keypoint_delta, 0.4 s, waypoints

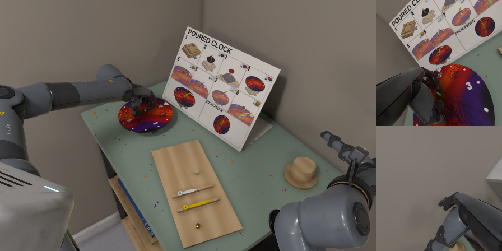R 318 430 411, 5 16 99, 97 21 -9, 96, tips 17 -13 122, 29 106 123, 6 107 125, -18 107 121. L -171 732 868, -1 100 -1, -61 -1 -79, 14, tips 17 -25 107, 26 -66 109, 6 -45 64, -14 -42 56. Camera 783, -1 68 73, 100 1 0

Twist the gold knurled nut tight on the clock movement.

R500500500t500500500 L499500497520500488483499511t501503500i500495500m500501509r500502509
